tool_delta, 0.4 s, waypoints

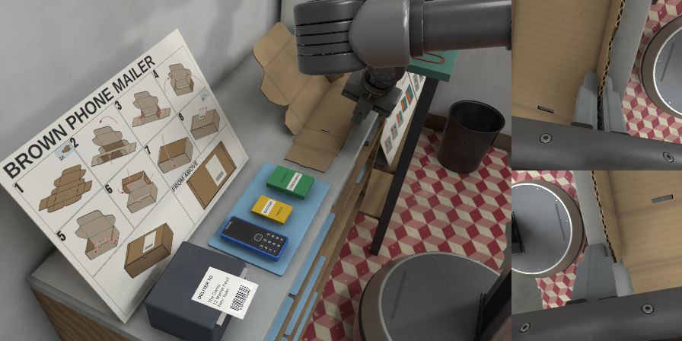R 344 642 990, -18 92 -36, -90 0 44, 0. L 247 646 839, -8 94 33, 88 22 -43, 3. Base. Camera 1524, 2 70 72, 100 -2 0

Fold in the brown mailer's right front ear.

R526550511501493500500 L499501504498500500497 B500500500
